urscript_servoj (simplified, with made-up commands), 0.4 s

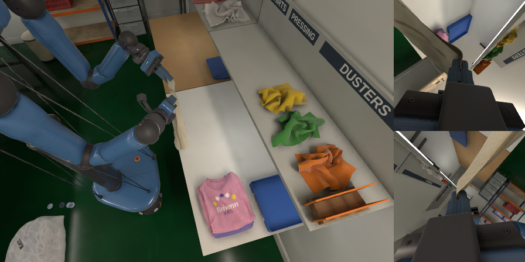R joints 12 0 126 63 -91 77, 487 -100 416, 44 82 -37, -67 2 -74, 3. L joints -11 0 134 30 -83 93, 496 23 411, 58 -62 -53, 67 -2 74, 5. Torso joints 836. Base. Camera 481 -612 1002, 10 50 -86, 97 -24 -3
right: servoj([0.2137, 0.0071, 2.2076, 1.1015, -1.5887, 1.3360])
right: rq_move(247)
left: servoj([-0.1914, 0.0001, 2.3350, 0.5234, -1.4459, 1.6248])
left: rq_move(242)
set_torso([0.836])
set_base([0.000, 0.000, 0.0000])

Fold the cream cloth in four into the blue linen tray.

right: servoj([0.2330, 0.0388, 2.1160, 1.2070, -1.6250, 1.2846])
right: rq_move(241)
left: servoj([-0.2616, -0.0073, 2.3720, 0.3449, -1.4701, 1.7128])
left: rq_move(246)
set_base([0.000, 0.000, -0.0001])
